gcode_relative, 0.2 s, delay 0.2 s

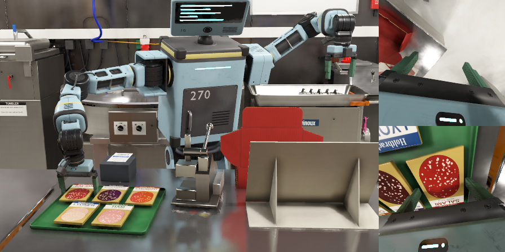R 319 -626 875, -15 8 -99, -47 -88 0, 110. L 411 435 1244, 0 0 -100, 0 100 0, 110. Base. Camera 1860 -820 1493, -90 36 -24, 38 93 -1

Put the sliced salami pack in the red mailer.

T1 G91 G1 X-0.1 Y-0.4 Z-0.4 A0.1 B-0.1 C0.0 S85.9
